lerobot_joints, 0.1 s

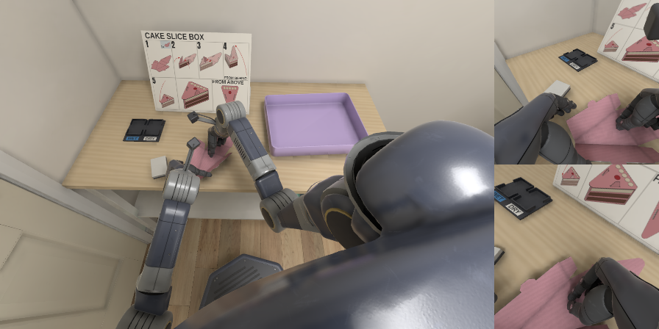R joints -3 26 5 79 9 -83 25, 546 -142 11, -20 42 -89, 91 -26 -33, 0, tips 14 34 124, 19 44 123, 6 43 70, -10 41 63, -21 39 57. L joints -31 14 -12 96 -23 -76 91, 479 -55 54, 24 -50 -83, -81 -57 11, 96, tips 15 12 123, 21 -105 124, 4 -106 125, -12 -107 122, -27 -102 103. Torso joints 586. Base. Camera 91 -35 633, 46 -27 -85, -51 -86 0
{"right_j1.pos": -3.1, "right_j2.pos": 26.4, "right_j3.pos": 4.7, "right_j4.pos": 79.1, "right_j5.pos": 8.7, "right_j6.pos": -83.0, "right_j7.pos": 25.0, "right_grip.pos": 0, "right_thumb_x.pos": 13.7, "right_thumb_y.pos": 33.7, "right_thumb_z.pos": 124.2, "right_index_x.pos": 19.3, "right_index_y.pos": 44.2, "right_index_z.pos": 123.3, "right_middle_x.pos": 5.9, "right_middle_y.pos": 43.3, "right_middle_z.pos": 70.5, "right_ring_x.pos": -9.6, "right_ring_y.pos": 40.7, "right_ring_z.pos": 62.7, "right_little_x.pos": -21.4, "right_little_y.pos": 39.5, "right_little_z.pos": 56.6, "left_j1.pos": -31.4, "left_j2.pos": 14.5, "left_j3.pos": -11.6, "left_j4.pos": 95.6, "left_j5.pos": -23.4, "left_j6.pos": -75.7, "left_j7.pos": 90.7, "left_grip.pos": 100, "left_thumb_x.pos": 14.8, "left_thumb_y.pos": 12.1, "left_thumb_z.pos": 123.0, "left_index_x.pos": 21.1, "left_index_y.pos": -105.4, "left_index_z.pos": 124.3, "left_middle_x.pos": 4.0, "left_middle_y.pos": -106.2, "left_middle_z.pos": 125.5, "left_ring_x.pos": -12.4, "left_ring_y.pos": -107.2, "left_ring_z.pos": 121.8, "left_little_x.pos": -27.4, "left_little_y.pos": -102.4, "left_little_z.pos": 103.2, "t1.pos": 586.4, "forward.pos": 0.0, "left.pos": 0.0, "turn_left.pos": 0.0}

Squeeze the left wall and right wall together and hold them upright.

{"right_j1.pos": -3.3, "right_j2.pos": 26.0, "right_j3.pos": 4.5, "right_j4.pos": 78.4, "right_j5.pos": 8.6, "right_j6.pos": -82.6, "right_j7.pos": 25.0, "right_grip.pos": 0, "right_thumb_x.pos": 13.7, "right_thumb_y.pos": 37.2, "right_thumb_z.pos": 123.3, "right_index_x.pos": 19.3, "right_index_y.pos": 54.7, "right_index_z.pos": 125.5, "right_middle_x.pos": 5.9, "right_middle_y.pos": 43.2, "right_middle_z.pos": 70.3, "right_ring_x.pos": -9.7, "right_ring_y.pos": 40.9, "right_ring_z.pos": 63.4, "right_little_x.pos": -20.5, "right_little_y.pos": 39.3, "right_little_z.pos": 56.9, "left_j1.pos": -33.7, "left_j2.pos": 15.5, "left_j3.pos": -13.9, "left_j4.pos": 90.8, "left_j5.pos": -30.6, "left_j6.pos": -77.0, "left_j7.pos": 93.2, "left_grip.pos": 97, "left_thumb_x.pos": 14.8, "left_thumb_y.pos": 3.1, "left_thumb_z.pos": 126.0, "left_index_x.pos": 21.1, "left_index_y.pos": -102.3, "left_index_z.pos": 125.3, "left_middle_x.pos": 4.0, "left_middle_y.pos": -104.1, "left_middle_z.pos": 125.5, "left_ring_x.pos": -12.4, "left_ring_y.pos": -103.2, "left_ring_z.pos": 121.8, "left_little_x.pos": -28.4, "left_little_y.pos": -102.4, "left_little_z.pos": 103.2, "t1.pos": 585.9, "forward.pos": 0.0, "left.pos": 0.1, "turn_left.pos": 0.0}
